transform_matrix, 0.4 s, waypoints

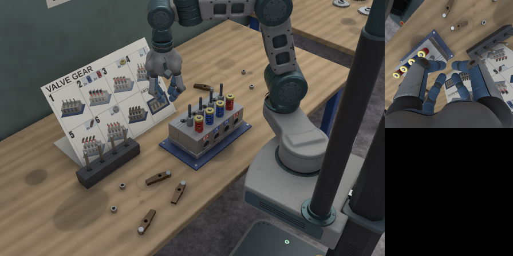R 467 126 255, -1 0 -100, 100 0 -1, 25, tips 0 -22 157, 22 0 158, 0 22 158, -22 0 158. Base. Camera -172 883 996, 43 -61 -67, -82 -58 -1
matrix: -0.004 1.000 -0.005 0.467 1.000 0.004 0.000 0.126 0.001 -0.005 -1.000 0.255; gripper: 0.025; thumb: 0.000 -0.022 0.157; index: 0.022 0.000 0.158; middle: 0.000 0.022 0.158; ring: -0.022 0.000 0.158
base: 0.000 0.000 0.000

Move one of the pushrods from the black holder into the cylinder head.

matrix: 0.545 0.838 0.001 0.542 0.838 -0.545 -0.001 0.188 0.000 0.002 -1.000 0.237; thumb: 0.000 -0.022 0.158; index: 0.023 0.000 0.158
